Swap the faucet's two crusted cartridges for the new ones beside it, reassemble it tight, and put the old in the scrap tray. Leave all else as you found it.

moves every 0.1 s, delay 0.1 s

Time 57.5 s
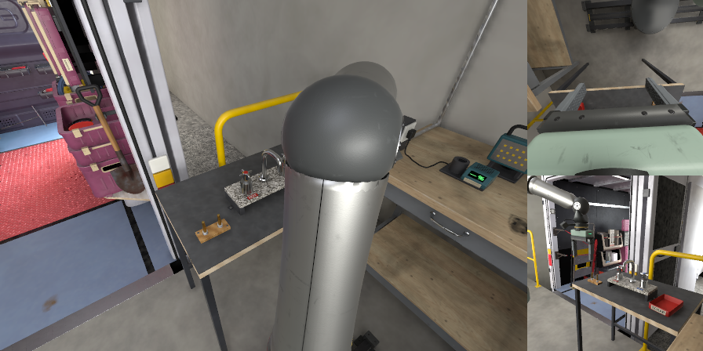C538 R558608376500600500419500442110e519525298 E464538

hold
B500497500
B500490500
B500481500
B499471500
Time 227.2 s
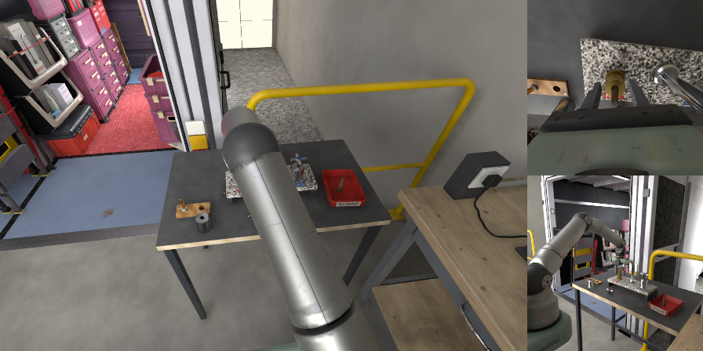C544 R484660416500600500595500531050e497565334 E492544

R500500500500500500460
R500500500500500500460
R500500500500500500460
R500500500500500500490
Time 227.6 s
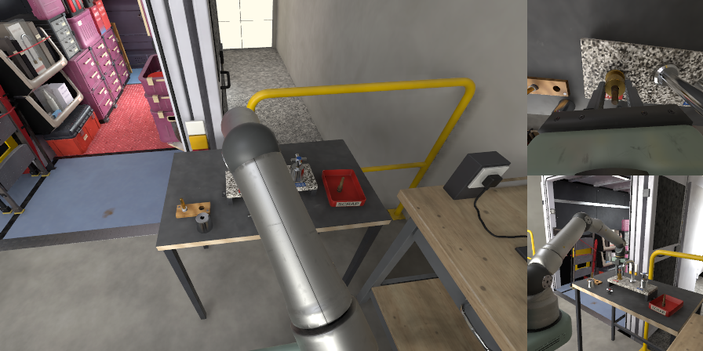C544 R484660416500600500595500531035e497565334 E492544

R500500500500487500490
R500499500500464500490
R499499500500448500500
R499499500500443500500
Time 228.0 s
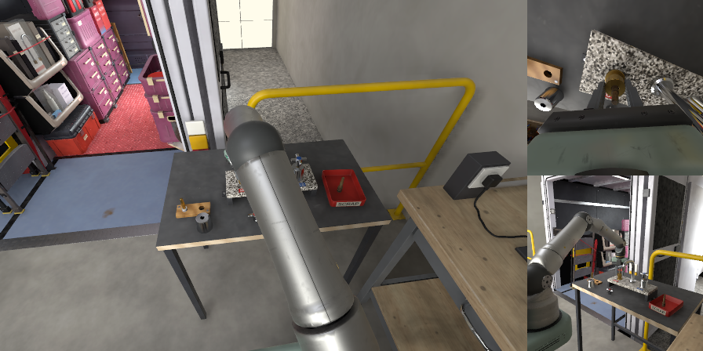C544 R484660416500600500577500563035e499565335 E492544

R499499500500443500500
R499499500500443500500
R499499500500443500500e518498505
R499498500500443500500
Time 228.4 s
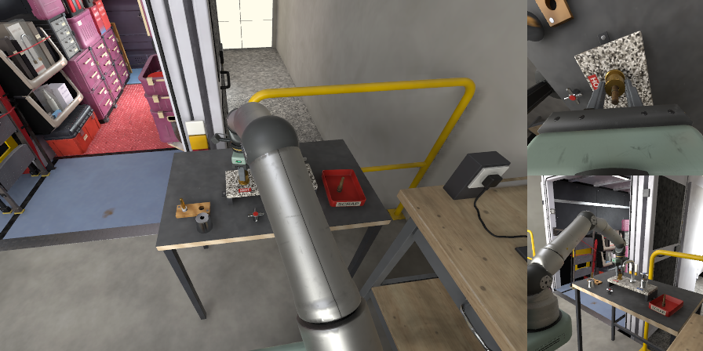C544 R484660416500600500500500600035e505563337 E492544

R499498500500443500500
R499498500500443500500
R499498500499443500500
R499498500499443500500
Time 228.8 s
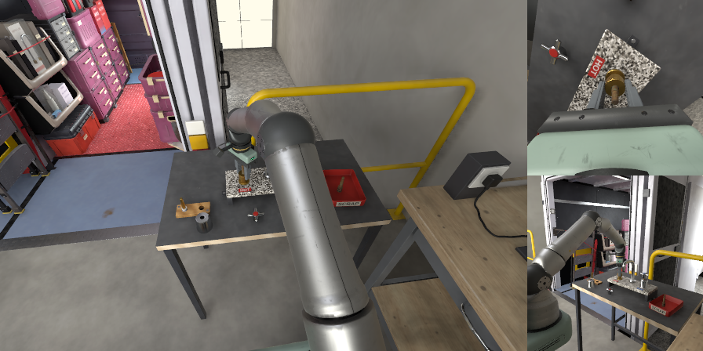C544 R484659417500600500423500564035e512563339 E492544

R499498500499443500500
R499498499499443500500
R499498499500443500500
R499498499500443500500
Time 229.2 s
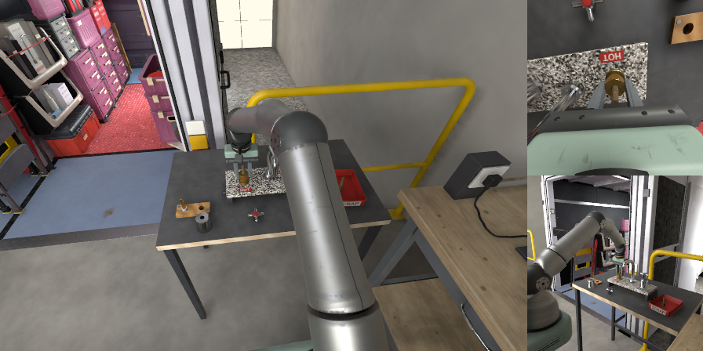C544 R484659416500600500402500482035e518564341 E492544

R499498499500443500500
R499498500500443500500e516506506
R499498500500443500500
R499498500500444500500
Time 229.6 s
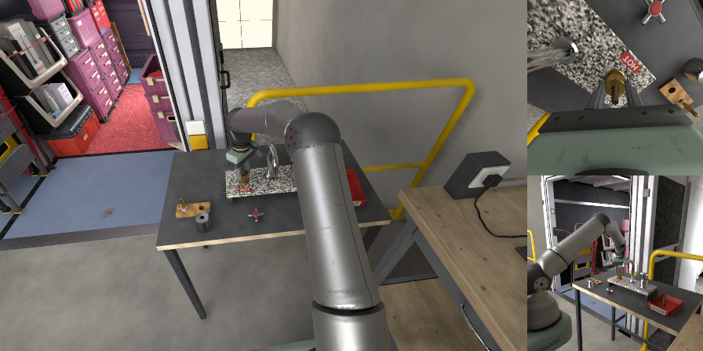C544 R484659416500600500452500412035e525566343 E492544

R499498500500443500500
R499498500500443500500
R499498500500443500500
R499498500500443500500
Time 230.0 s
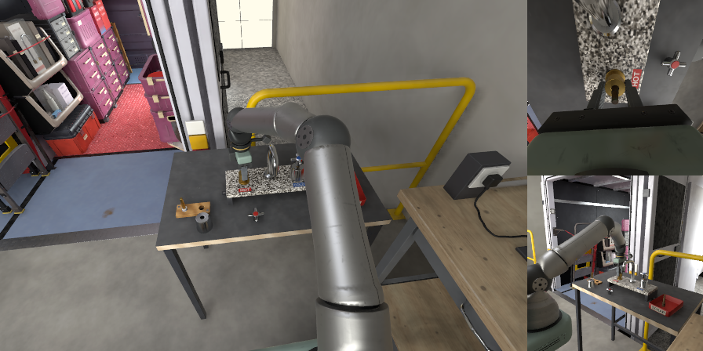C544 R484659416500600500537500407034e530568345 E492544

R499497500500444500500
R499497500500444500500e513509505
R499497500500443500500
R499497500500443500500
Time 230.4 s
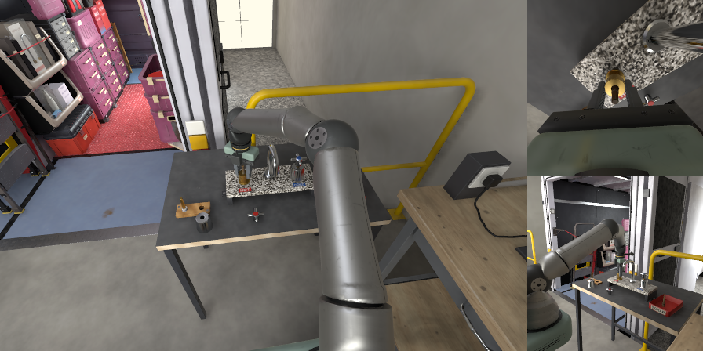C544 R484659416500600500591500458035e535572347 E492544

R499497500500443500500
R499497500500443500500
R499497500500456500500
R499497500500480500500
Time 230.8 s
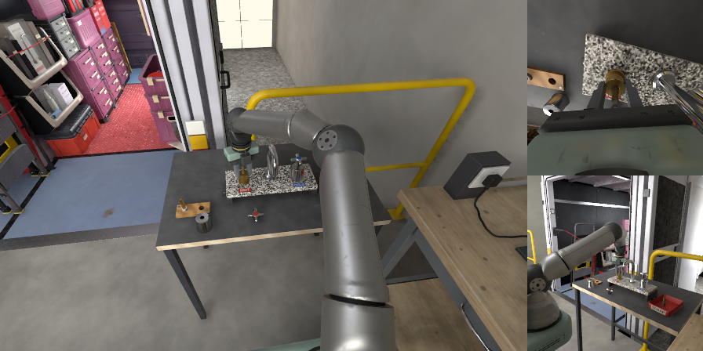C544 R484659416500600500586500551034e540576349 E492544

R499497500500495500500
hold
hold
R499497500500501500510
hold
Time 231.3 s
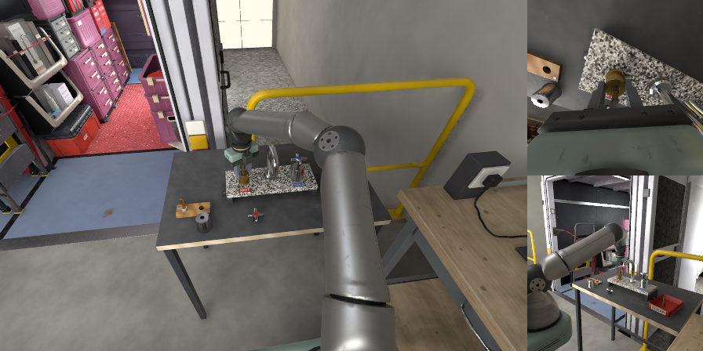C544 R485659416500600500580500560034e540577349 E492544

hold
hold
R500502500500513500500
R500503499500536500500
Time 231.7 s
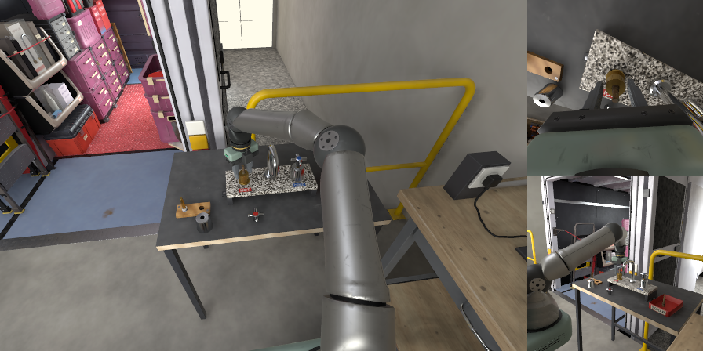C544 R484658417500600500581500559044e540576349 E492544

R500503499499551500500e493495498
R500501500499555500500
R500501500500555500500
R500500500500555500500
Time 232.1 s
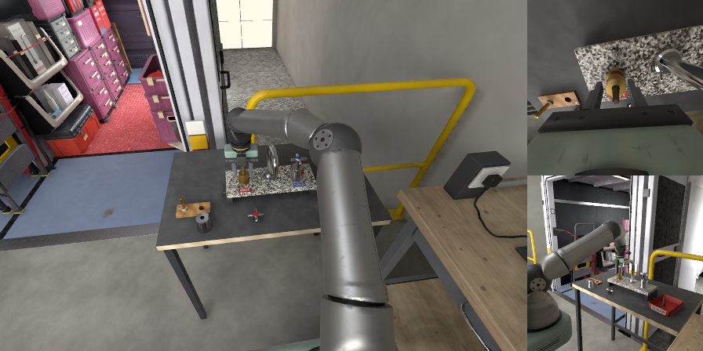C544 R484659416500600500600500495044e537574348 E492544

R501500500500556500500
R500500500500556500500e491493496
R500499500500555500500
R500500500500555500500
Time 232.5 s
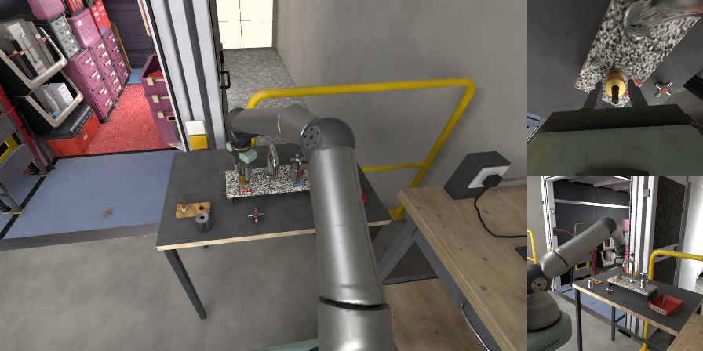C544 R484659416500600500561500421044e533570346 E492544

R500499500500556500500
R500500500500556500500
R500500500500555500500
R500500500499555500500
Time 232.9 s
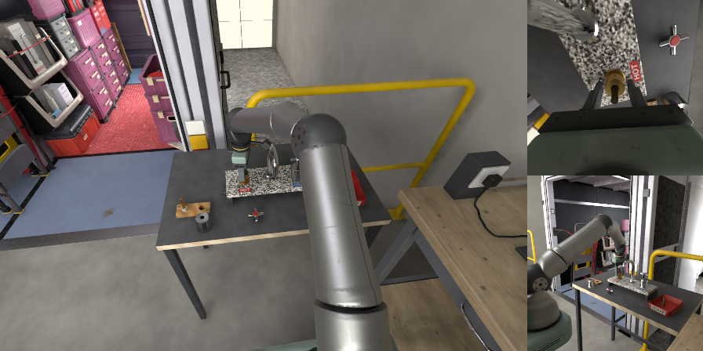C544 R484659417500600500480500402044e527567344 E492544

R500500500499555500500
R500500500500555500500e490496496
R500499500501556500500
R501500500500556500500
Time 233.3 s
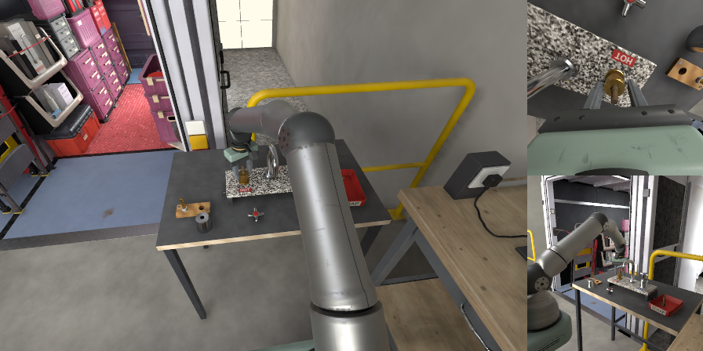C544 R484659416500600500413500451044e521565342 E492544

R499500500500555500500
R500500500500555500500
R500500500500556500500
R500500500500556500500
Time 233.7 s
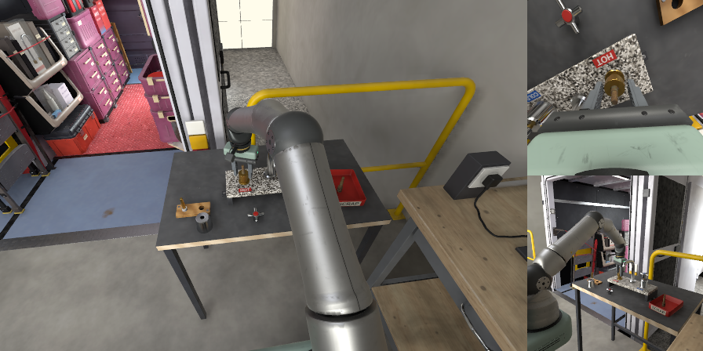C544 R484659417500600500406500534044e515563340 E492544

R500500500500555500500
R500500500500555500500
R500500500500555500500
R500500500500555500500
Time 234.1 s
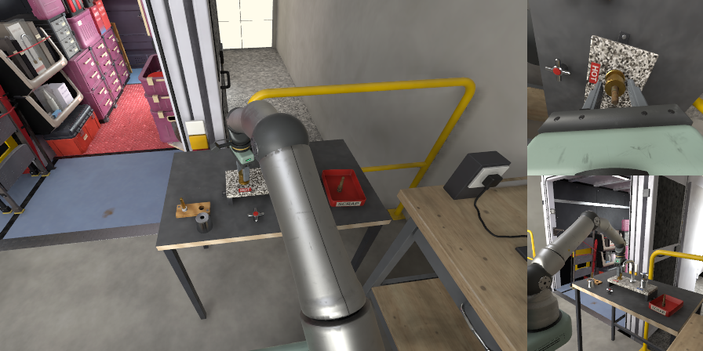C544 R484659417500600500464500593044e509563338 E492544

R500500500500556500500e490500496
R500500500500556500500
R501500500500555500500
R500500500500555500500
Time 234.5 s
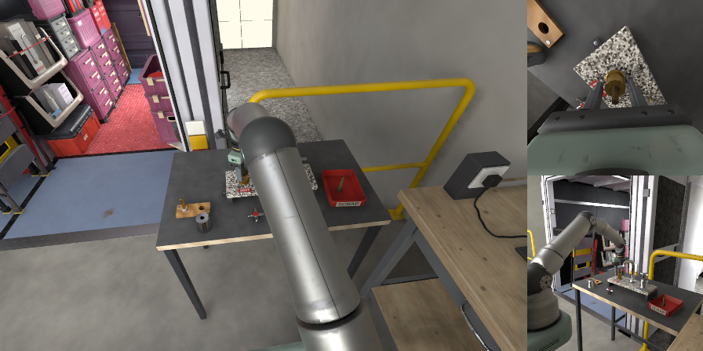C544 R484659417500600499548501588044e503564336 E492544

R500500500500547500500
R500500500500532500500
R500500500500518500460
R500500500500507499460
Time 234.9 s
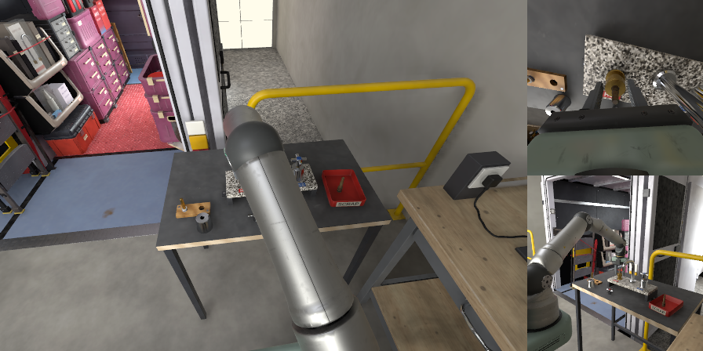C544 R484659417499600500593501537044e498565335 E492544

R500500500500501499465
hold
R500500500500487500500
R500500499500463500500
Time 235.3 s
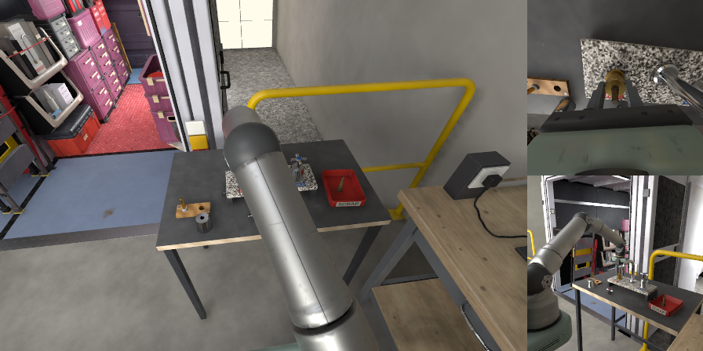C544 R484659417500600500595500531035e498565334 E492544

R500499499500447500500
R500499500500443500500
R500499500500443500500
R500499500500444500500
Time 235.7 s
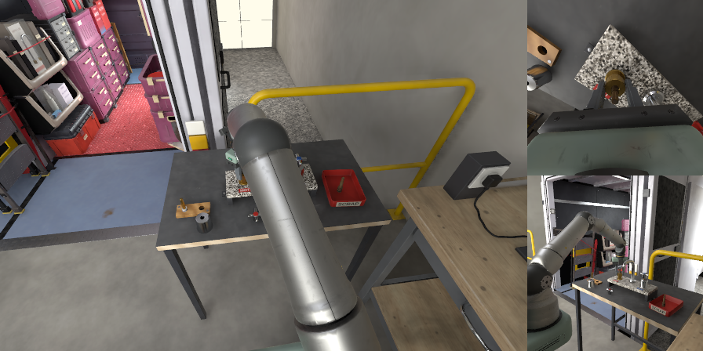C544 R484659417500600500552500585035e502564336 E492544

R500499500500444500500
R500499500500443501500
R500499500500443501500
R500499500500443500500e518500505
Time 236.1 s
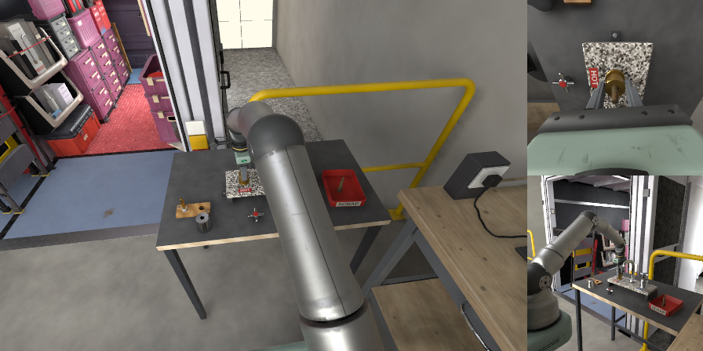C544 R484659416500600500468500595035e508563338 E492544

R500499500500443500500
R500499500500443500500
R499499500500443500500
R499499500500443500500
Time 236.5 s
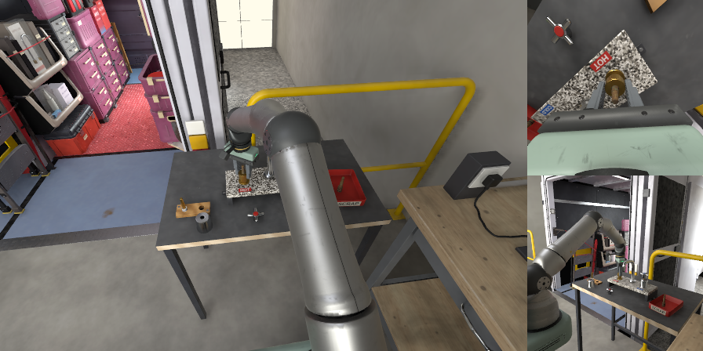C544 R484659416500600500407500536035e515563340 E492544

R499498500500443500500
R499498500500443500500
R499498500500443500500
R499498500500443500500
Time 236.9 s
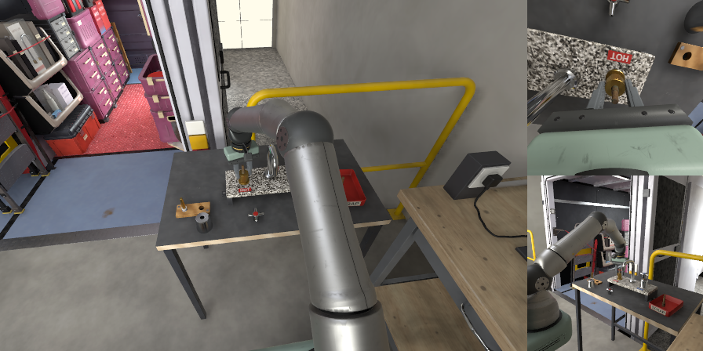C544 R484659416500600500413500451035e521564342 E492544

R499498500500444500500
R499498500500443500500
R499498500500443500500e514508506
R499498500500443500500
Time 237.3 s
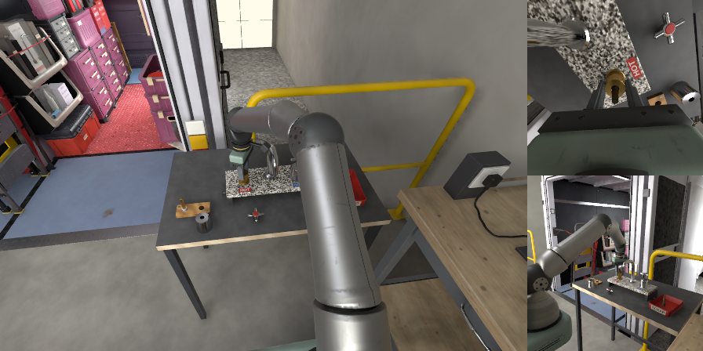C544 R484659416500600500483500402035e527566344 E492544

R499498500500443500500
R499498500500443500500
R499498499500443500500
R499498499500443500500
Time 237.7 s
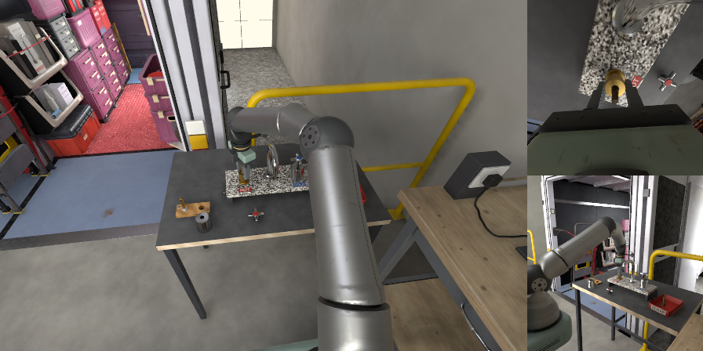C544 R484658417500600500565500424035e533570346 E492544

R499498499500443500500
R499498499500443500500e511509505
R499498499500443500500
R499498499500444500500
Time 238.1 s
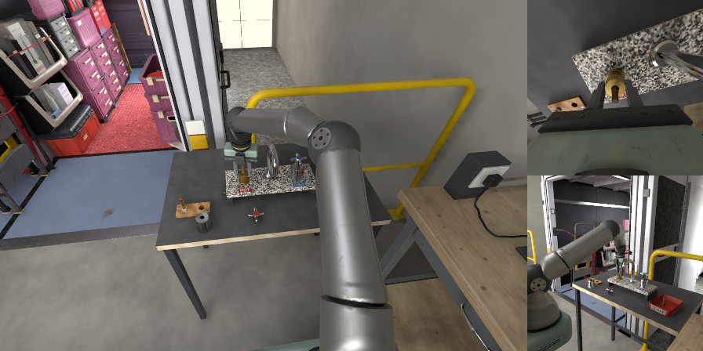C544 R484658416500600500600500502035e538574348 E492544

R499497499500457500500
R499498499500479500500
hold
hold
